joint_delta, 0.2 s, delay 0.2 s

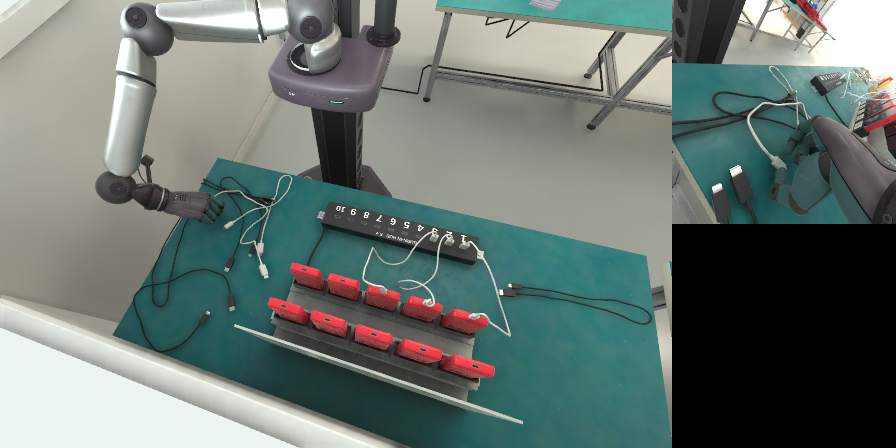R joints 65 87 58 69 -37 84 -128, 454 -206 10, -2 9 -100, -42 90 9, 9, tips 17 29 106, 18 64 108, 6 43 74, -9 40 66, -21 39 59. Torso joints 742. Base. Camera 738 291 754, -42 -18 -89, -29 96 -6

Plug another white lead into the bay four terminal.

R495518491488492491489501t500500500i499500500m500500499r500500500l500500500 B500500500
